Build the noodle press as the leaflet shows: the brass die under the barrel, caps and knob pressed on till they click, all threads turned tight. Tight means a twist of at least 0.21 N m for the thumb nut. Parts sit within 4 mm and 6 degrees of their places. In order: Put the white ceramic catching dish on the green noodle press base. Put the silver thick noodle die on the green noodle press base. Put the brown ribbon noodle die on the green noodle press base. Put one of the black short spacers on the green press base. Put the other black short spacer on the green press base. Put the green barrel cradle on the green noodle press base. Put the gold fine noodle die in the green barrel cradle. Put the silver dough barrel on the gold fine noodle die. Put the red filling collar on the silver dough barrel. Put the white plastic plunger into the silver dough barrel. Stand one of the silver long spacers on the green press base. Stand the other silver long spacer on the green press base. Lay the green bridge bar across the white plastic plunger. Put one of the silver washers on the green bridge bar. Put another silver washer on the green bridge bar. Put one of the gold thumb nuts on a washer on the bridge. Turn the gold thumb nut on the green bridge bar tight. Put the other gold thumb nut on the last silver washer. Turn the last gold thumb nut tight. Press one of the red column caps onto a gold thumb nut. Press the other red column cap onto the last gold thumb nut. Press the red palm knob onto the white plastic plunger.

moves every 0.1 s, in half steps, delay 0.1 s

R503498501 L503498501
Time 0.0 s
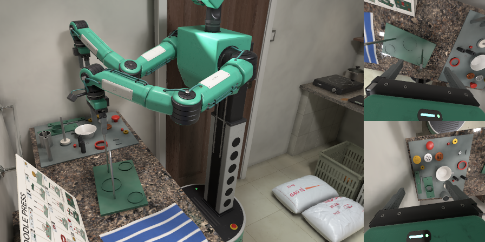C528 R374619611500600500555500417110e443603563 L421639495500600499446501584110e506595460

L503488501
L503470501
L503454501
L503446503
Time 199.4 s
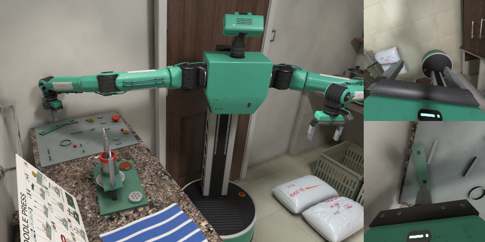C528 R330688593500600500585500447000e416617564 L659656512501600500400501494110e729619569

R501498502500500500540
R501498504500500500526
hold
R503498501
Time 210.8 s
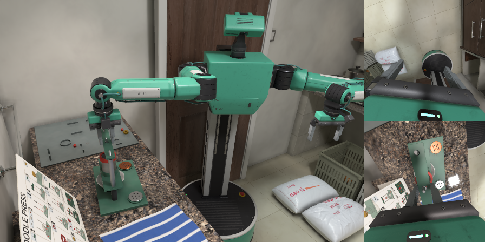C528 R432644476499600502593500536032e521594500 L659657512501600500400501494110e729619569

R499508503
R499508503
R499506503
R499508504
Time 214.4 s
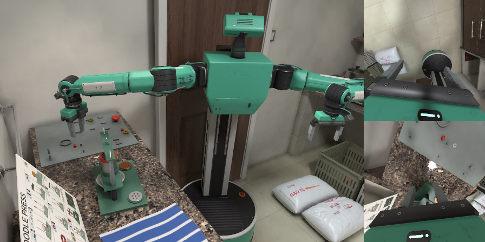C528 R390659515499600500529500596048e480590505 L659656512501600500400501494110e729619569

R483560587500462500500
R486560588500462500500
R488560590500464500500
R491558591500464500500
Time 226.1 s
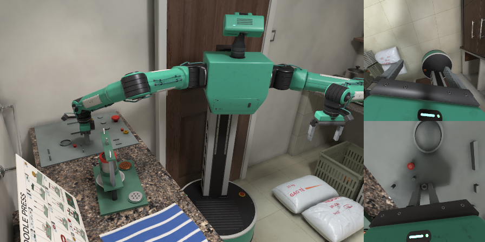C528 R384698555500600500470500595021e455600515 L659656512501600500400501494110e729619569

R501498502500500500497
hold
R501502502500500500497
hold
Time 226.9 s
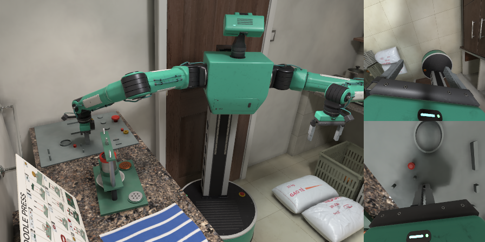C528 R384697555500600500470500595007e455600515 L659657512501600500400501494110e729619569

hold
hold
R501500502
hold
hold
hold
R501498502
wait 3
R501498502500500500535
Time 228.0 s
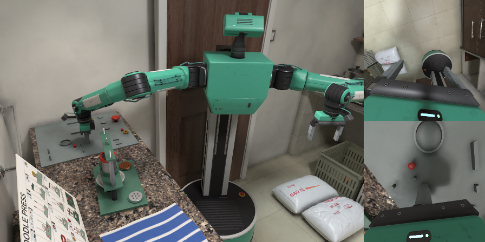C528 R384697555500600500470500595000e455600515 L659656512501600500400501494110e729619569

hold
hold
hold
hold
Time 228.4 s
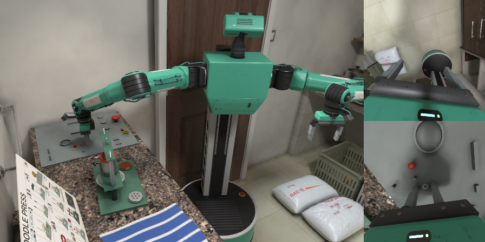C528 R384697555500600500470500595035e455600515 L659656512501600500400501494110e729619569

R501488502
R501476504
R501466504
R501462502
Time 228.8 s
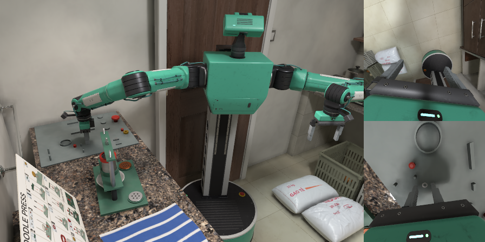C528 R384694555500600500470500595035e456599515 L659656512501600500400501494110e729619569

R501466502
R501474502
hold
hold
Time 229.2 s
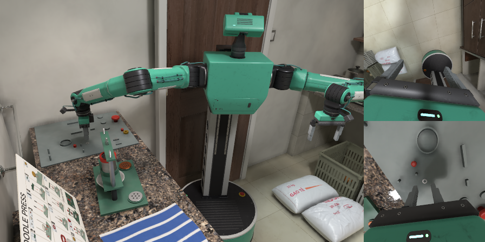C528 R384688555500600500470500595035e458595515 L659656512501600500400501494110e729619569

hold
R501498502
R501500504
R501516504
R502534506
R501540504
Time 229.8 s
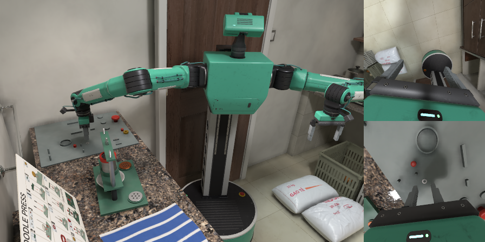C528 R384689555500600500470500595035e457596515 L659656512501600500400501494110e729619569

R501534502
R501518502
hold
hold
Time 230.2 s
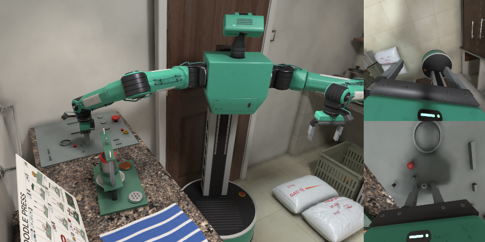C528 R384697555500600500470500595035e455599515 L659656512501600500400501494110e729619569

hold
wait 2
R501502502
R503504501
R503506501
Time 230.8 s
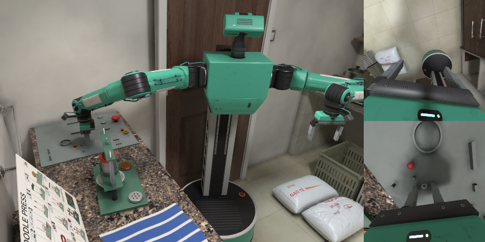C528 R384697555500600500470500595035e455599515 L659656512501600500400501494110e729619569

R501506502
R501506502
R501498502
hold
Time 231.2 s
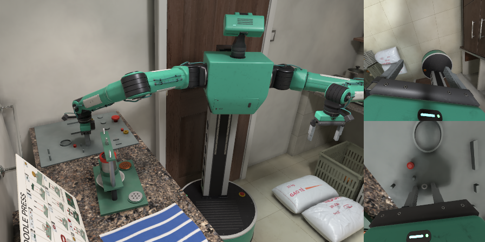C528 R384698555500600500470500595035e455600515 L659656512501600500400501494110e729619569

hold
hold
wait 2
R501498502500500500497
hold
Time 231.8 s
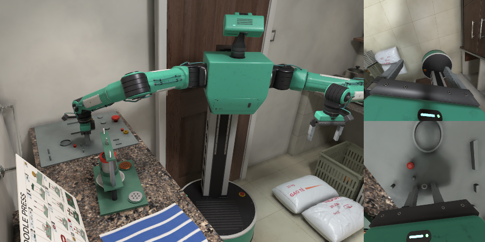C528 R384698555500600500470500595035e455600515 L659656512501600500400501494110e729619569

R501498502500500500497
hold
R501498502500500500497
hold
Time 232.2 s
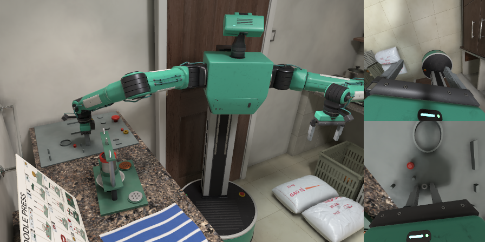C528 R384698555500600500470500595027e455600515 L659656512501600500400501494110e729619569

R501498502500500500497
hold
R501498502498500501497
hold
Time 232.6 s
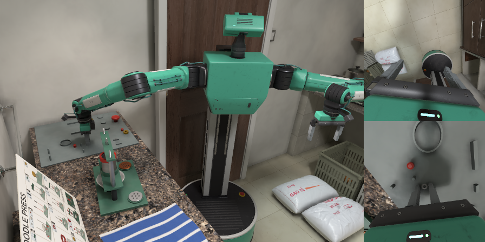C528 R384698555500600500470500595021e455600515 L659656512501600500400501494110e729619569

R501498502500500500497
hold
R501498502500500500497
hold
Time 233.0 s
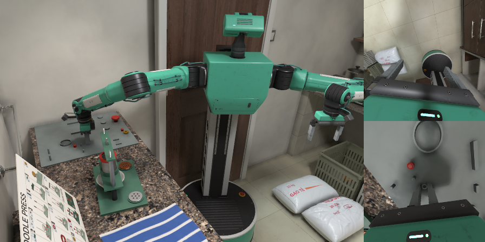C528 R384698555500600500470500595015e455600515 L659656512501600500400501494110e729619569

R501502502500500500497
hold
R501502502500500500497
hold
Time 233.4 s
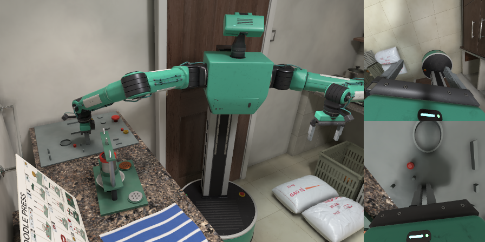C528 R384697555500600500470500595007e455600515 L659656512501600500400501494110e729619569

R499502504500500500497
hold
hold
hold
R499494504500500500532
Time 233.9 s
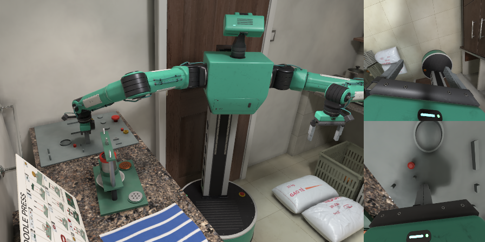C528 R384697555500600500470500595000e455600515 L659657512501600500400501494110e729619569

R499488504
R501490502
hold
hold
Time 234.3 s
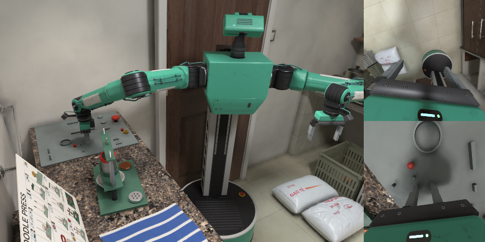C528 R384696555500600500470500595032e455599515 L659656512501600500400501494110e729619569

hold
hold
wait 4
R501484502500500500503
R501468502
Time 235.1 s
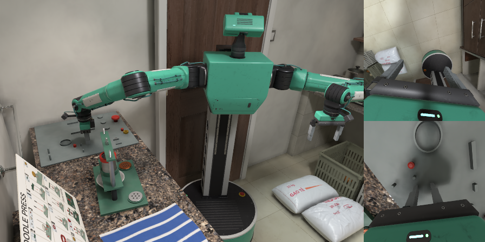C528 R384696555500600500470500595032e455599515 L659656512501600500400501494110e729619569

R503456501
R501450502
R501456502
R501468502
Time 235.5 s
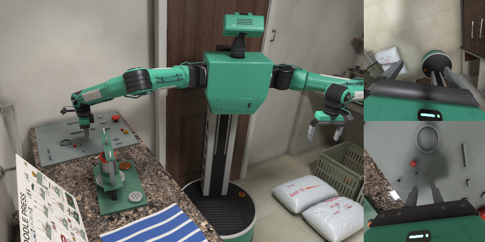C528 R384688555500600500470500595035e458595515 L659656512501600500400501494110e729619569

R501484502
hold
R501498502
hold
hold
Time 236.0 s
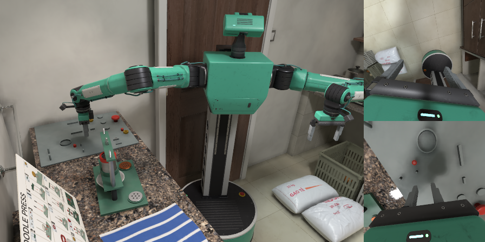C528 R384683555500600500470500595035e459593515 L659656512501600500400501494110e729619569

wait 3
R508498504500494500490
R517498507500486500500
R528498508500478500500
R535500512500472500500
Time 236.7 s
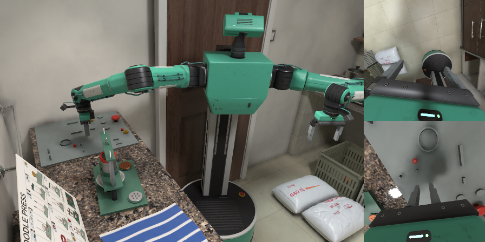C528 R386683555500600500465500594025e460592514 L659656512501600500400501494110e729619569

R540502513500466500500
R543502512500464500500
R544502513500464500500
R545500515500464500500
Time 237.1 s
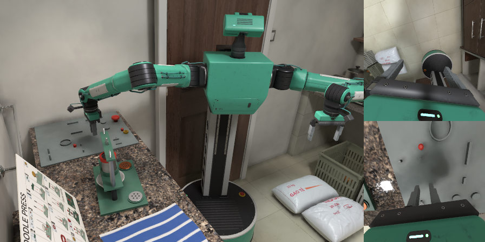C528 R394684558500600500444500583025e464588513 L659656512501600500400501494110e729619569

R545500515500464500500
R546502513499462498500
R544502513501462497500
R544502513502464499500
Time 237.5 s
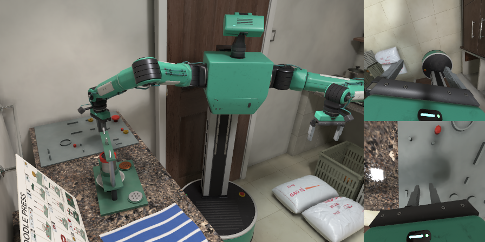C528 R404685560500600500423500564025e468584513 L659656512501600500400501494110e729619569

R544502513500464500500
R544502513499464498500
R540502513499468498500
R533500511500474500500
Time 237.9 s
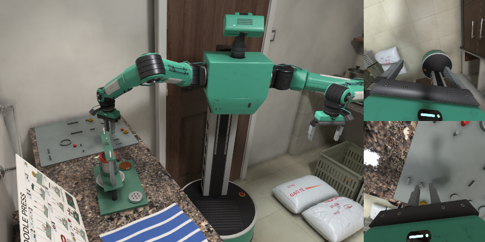C528 R413685563500600500408500540025e471580512 L659656512501600500400501494110e729619569

R524500509500480500500
R517500507500486500500
R509500503500492500500
hold
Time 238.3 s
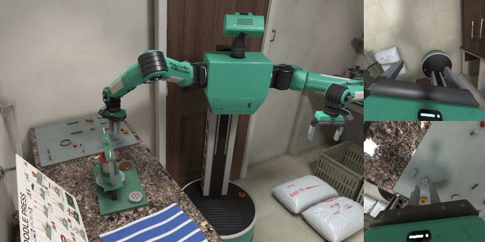C528 R419686565500600500403500525025e473578513 L659656512501600500400501494110e729619569

hold
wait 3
R499500504
hold
R499500503
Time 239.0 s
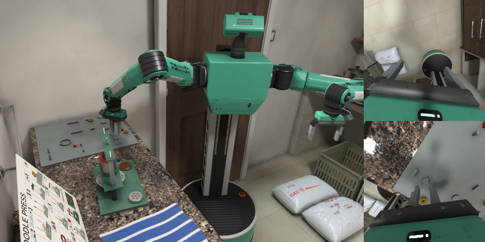C528 R419686565500600500403500523025e473578513 L659656512501600500400501494110e729619569

hold
hold
R501500502500506500505
R499502503500514500500
R499504503500520500500
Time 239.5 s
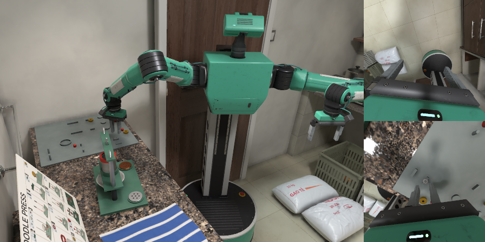C528 R419686565500600500403500525029e473578512 L659656512501600500400501494110e729619569

R499506503500524500500
R499506503500530500500
R499508503500534500500
R499508503500534500500
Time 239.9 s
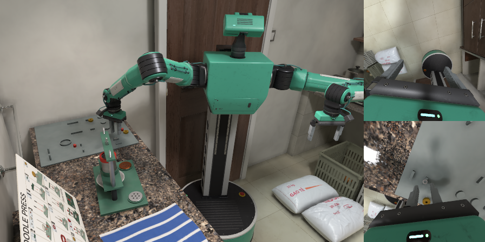C528 R419688565500600500411500546030e472580512 L659656512501600500400501494110e729619569

R499508504498534501500
R499506504498534501500
R499506503500534500500
R499508503500534500500
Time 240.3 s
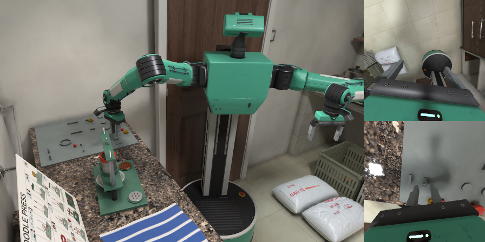C528 R419689565500600500424500565030e471581512 L659656512501600500400501494110e729619569

R499508503500534500500
R499508503500530500500
R499508503500524500500
R499514503500516500500
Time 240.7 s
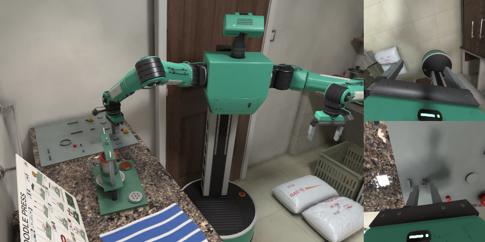C528 R418691565500600500442500581030e471583511 L659656512501600500400501494110e729619569

R499520503500510500500
R501514502
R501504502
hold
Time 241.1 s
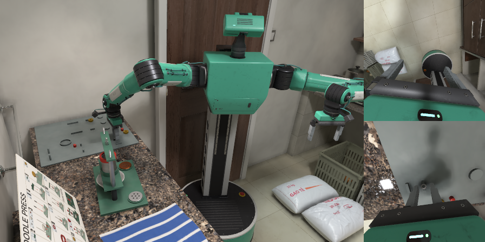C528 R418695565501600500449500586030e469586511 L659656512501600500400501494110e729619569

hold
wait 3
R503502501
R504504501
R504506501
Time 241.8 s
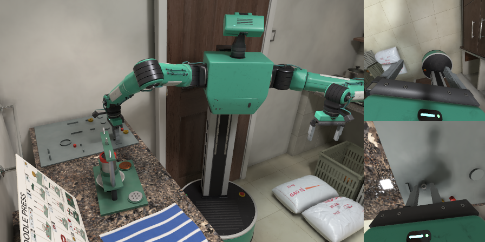C528 R419695565501600500449500586030e469586511 L659656512501600500400501494110e729619569

R503508501
R501508502
R498508501
R499508503
